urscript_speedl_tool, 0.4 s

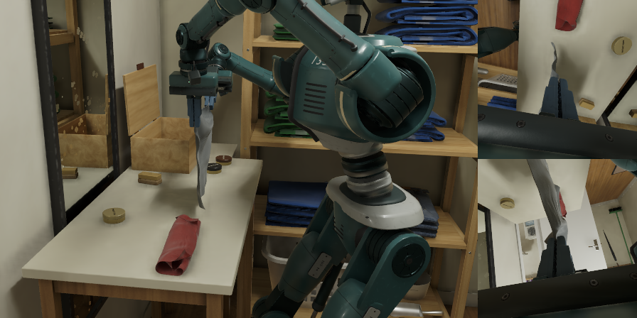R -79 278 1404, -8 60 -80, 99 -1 -11, 2. L -103 279 1193, 1 99 10, -99 0 11, 2. Base. Camera 542, 1 30 95, 100 -2 0

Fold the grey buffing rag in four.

speedl(in_tool([0.000, 0.000, 0.000, 0.00, 0.00, 0.00]), a=5) # right
rq_move(255) # right
speedl(in_tool([0.000, 0.000, 0.000, 0.00, 0.00, 0.00]), a=5) # left
rq_move(254) # left
set_base([0.000, 0.000, 0.000])
